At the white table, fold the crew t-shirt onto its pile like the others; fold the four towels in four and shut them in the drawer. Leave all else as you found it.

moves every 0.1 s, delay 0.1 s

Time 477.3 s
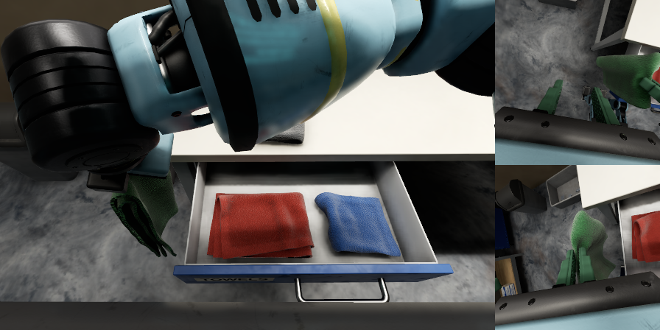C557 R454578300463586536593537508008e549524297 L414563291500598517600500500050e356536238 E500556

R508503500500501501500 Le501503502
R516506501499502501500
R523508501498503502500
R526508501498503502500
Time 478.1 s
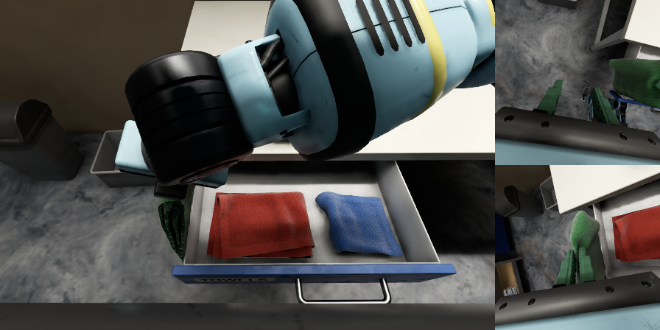C557 R471583300463586536592539502008e564528299 L414562290500598517600500500050e356535238 E500556

R524513500
R523513500499500501500
R522513501
R522512501499500501500
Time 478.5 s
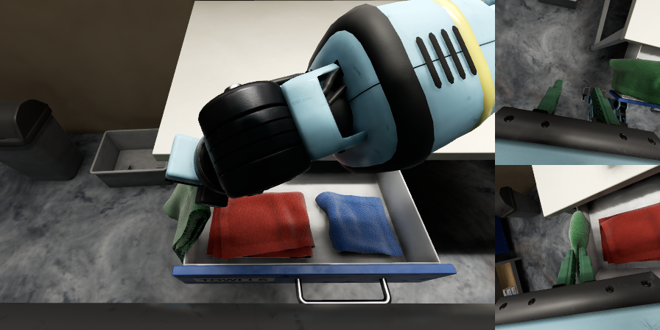C557 R481589300462586535592540502008e574531299 L414562290500598517600500500050e356535238 E500556

R521510500
R520508500499500501500e523504495
R519507500498500501500e522503494
R518506500498501501500e520505494
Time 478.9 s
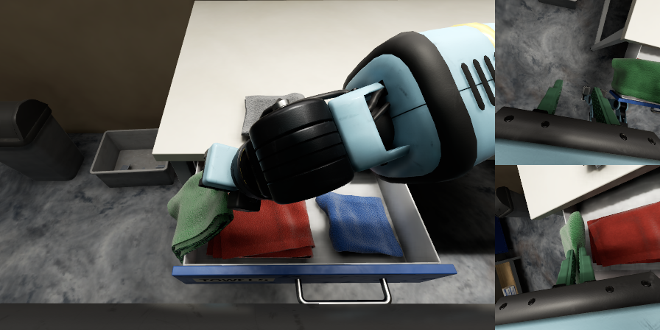C557 R490593300461586534591541501008e584534297 L414561290500598517600500500050e356535238 E500556

R517506500e518503494
R517507500499500501500
R518508500498500501500
R518508501498501501500
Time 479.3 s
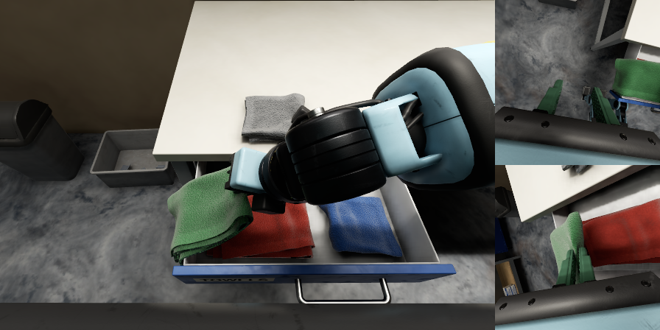C557 R498596300460586532591542500008e593536294 L414562290500598517600500500050e356535238 E500556

R517510501498500501500
R516513500497500501500
R516515500497500501500
R516516500497499501500
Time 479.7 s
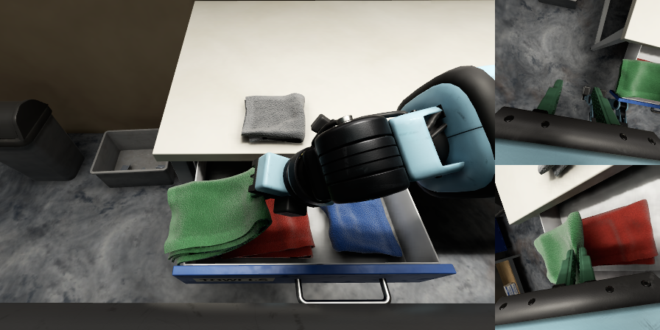C557 R505601300459587529590543498008e602540291 L414562290500598517600500500050e356535238 E500556

R516516500497499501500
R516516500497500501500e515505490
R515517500497500501500e515506490
R516518500496500500500
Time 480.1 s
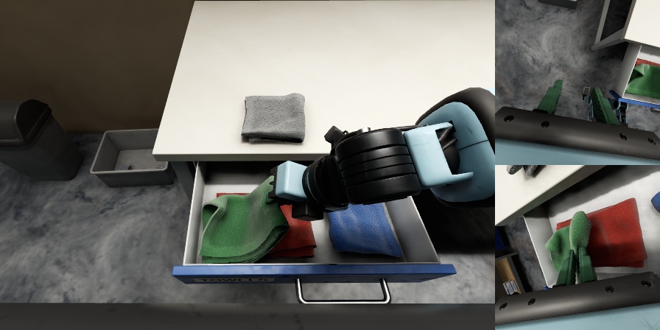C557 R512608300458587525590544498008e609543286 L414562290500598517600500500050e356535238 E500556

R517518500496500500500
R516517501497501501500
R514514500498501501500
R510511500498501500500
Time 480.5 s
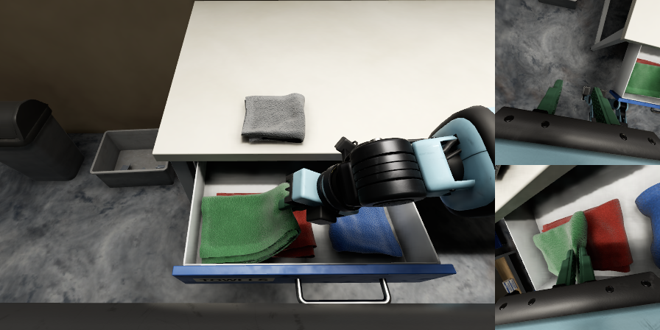C557 R519616300458588521590544496008e615547282 L414562290500598517600500500050e356535238 E500556

R505506500
hold
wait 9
R503504499
R506509498499499500500
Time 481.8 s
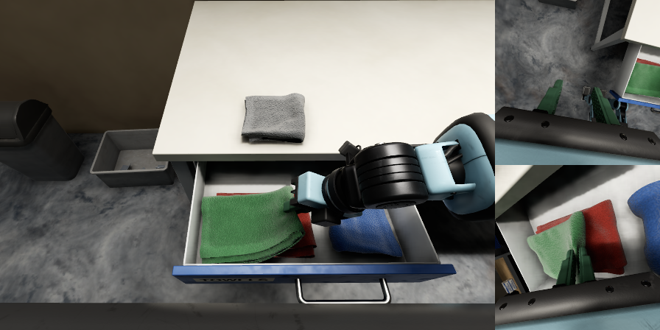C557 R521618300458589520590544495008e617549280 L414562290500598517600500500050e356535238 E500556

R509512497
R510514496498499499500
R510514496
R508513497499499499500e502500498
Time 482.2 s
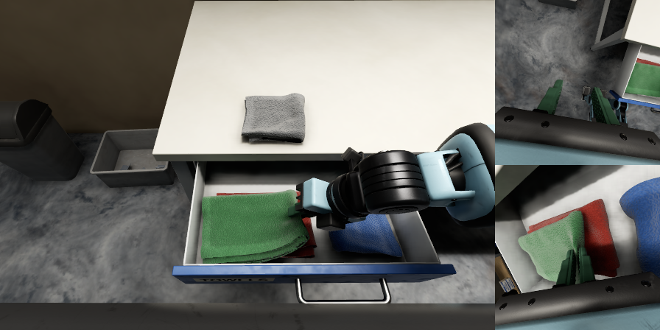C557 R524623299459589518590543495008e619551278 L414562290500598517600500500050e356535238 E500556

R506512498499499498500
R504510499499499497500
R503509498499499497500
R503506499499499498510
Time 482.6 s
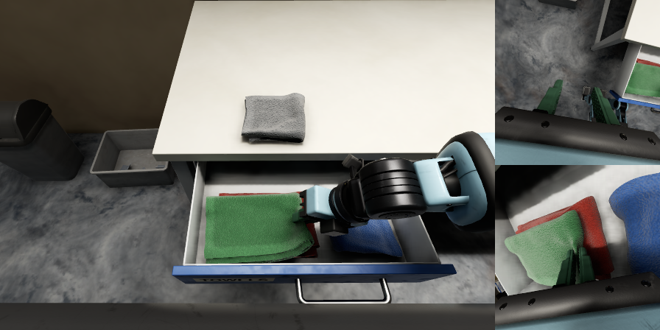C557 R527628298461591516591540496008e620551278 L414562290500598517600500500050e356535238 E500556

R502503500499500498500
R501500500500500498506
R500497500
R500496500500500499510
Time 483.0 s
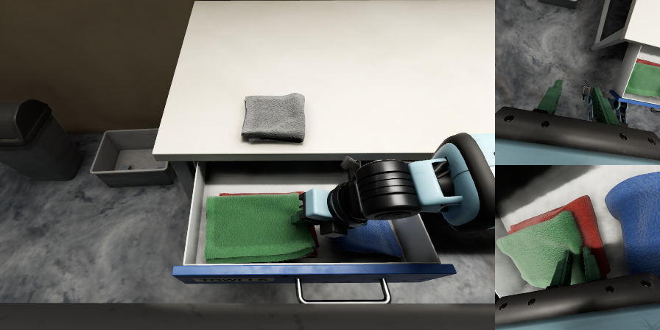C557 R528629298463592515593537497020e619552279 L414562290500598517600500500050e356535238 E500556

R501497500
hold
R500499500
hold
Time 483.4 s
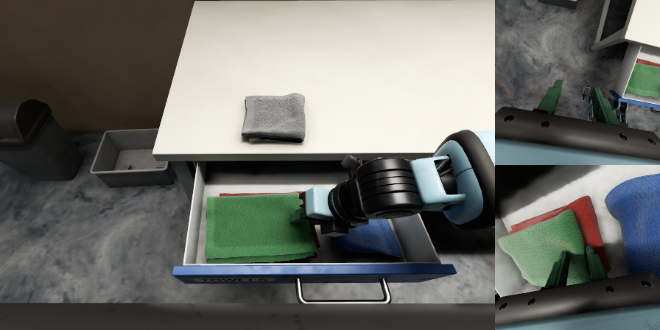C557 R528628298464592515593537497030e619551279 L414562290500598517600500500050e356535238 E500556

hold
hold
R502493500499500499503
R503485500499500498507
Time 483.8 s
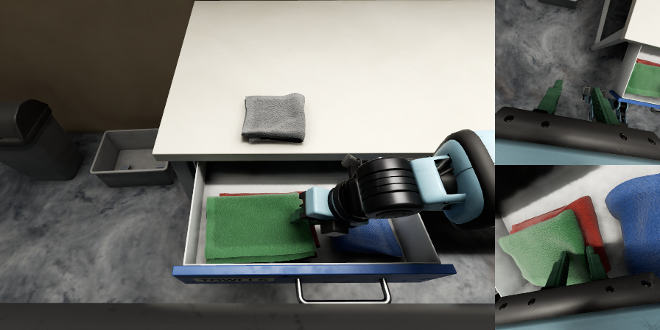C557 R528628298464592515593536497031e619551279 L414562290500598517600500500050e356535238 E500556

R505478499499499497500
R506476498498499496503
R506479499497499495500
R507484500497499494500
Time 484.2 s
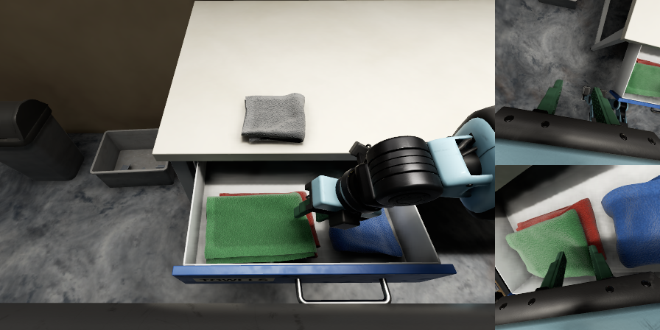C557 R530618297469594512595532497040e620545278 L414562290500598517600500500050e356535238 E500556

R510491501497499494500
R512496501498498493500
R516498501498498491500e497489502
R518498501497499489503
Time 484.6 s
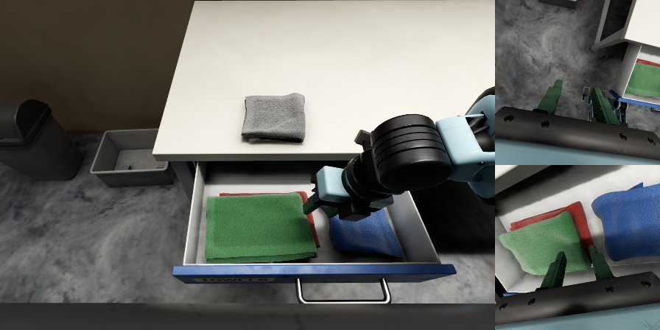C557 R535615298478597508598522498040e619541278 L414562290500598517600500500050e356535238 E500556

R520498501497499489500
R520498501497498489500
R520499502497498489500
R518499502497499490500
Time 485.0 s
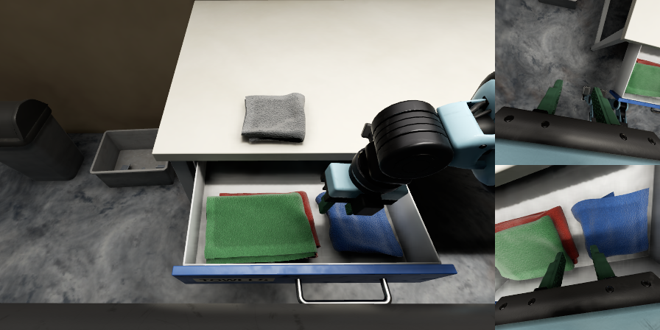C557 R544613298494600503600506499043e618536279 L414561290500598517600500500050e356535238 E500556

R514499501497499492500
R510499501498499494503
R506500500
R502500500
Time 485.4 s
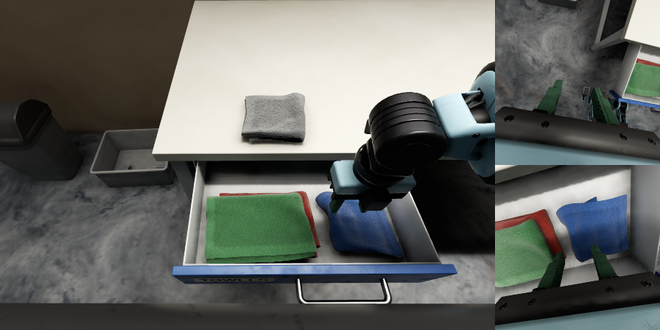C557 R549613298505600500600495501046e617535280 L414561290500598517600500500050e356535238 E500556

hold
hold
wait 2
R500508500
R501516501500500502497e501506500
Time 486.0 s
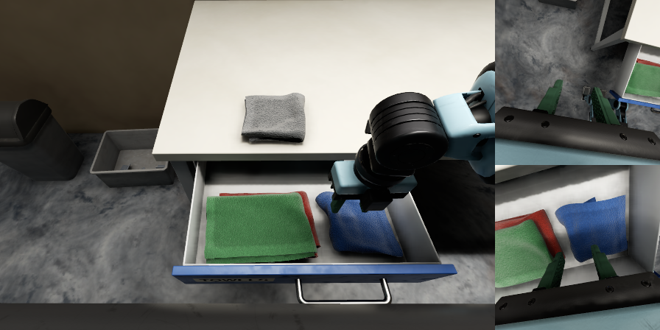C557 R549613299505600500600495501046e617535280 L414561290500598517600500500050e356535238 E500556

R501522501500500503500e501508500
R501524501500500503500
R500524500500500502500
R500522500500500502500
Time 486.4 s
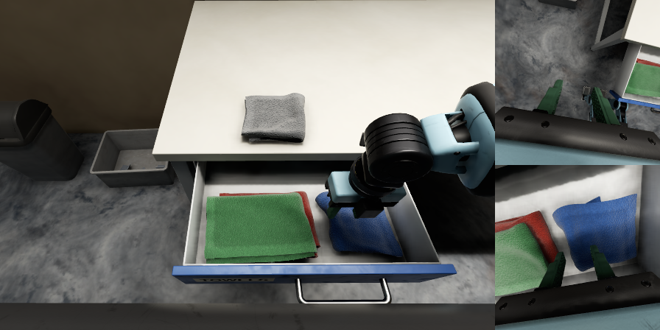C557 R550623299502600499600498501043e617538280 L414562290500598517600500500050e356535238 E500556

R500519500
R501517500
R500514500
R499513500
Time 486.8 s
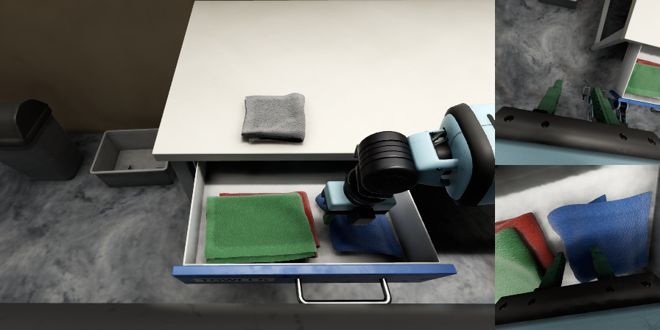C557 R550631299500600500600500501043e617544281 L414562290500598517600500500050e356535238 E500556

R500510500
R500508500
R500505500
hold
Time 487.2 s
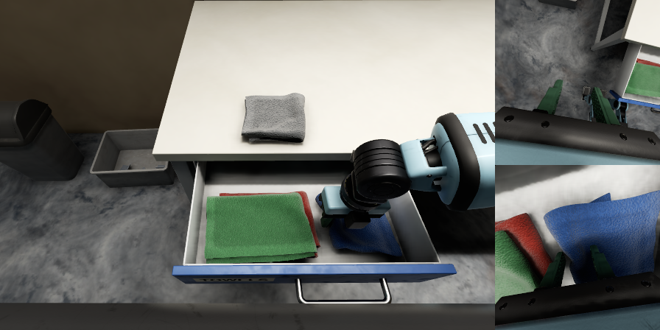C557 R550635299501600500600499501043e616546281 L414562290500598517600500500050e356535238 E500556

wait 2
R501502501500500501495
R502502501500500501489
R503502500
R503502500500500500493
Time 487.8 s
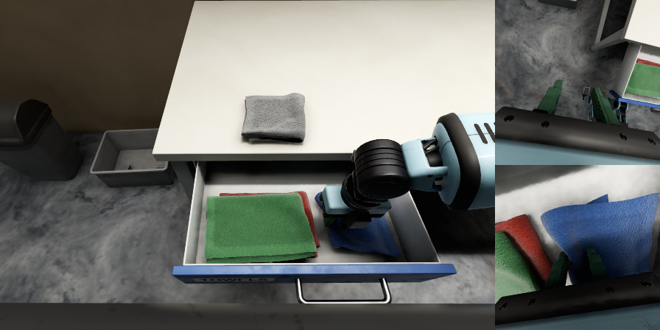C557 R550635299500600500600500501032e616547281 L414562290500598517600500500050e356535238 E500556

R503502500
R502502500500500501495
R503502500
R503502500500500500493
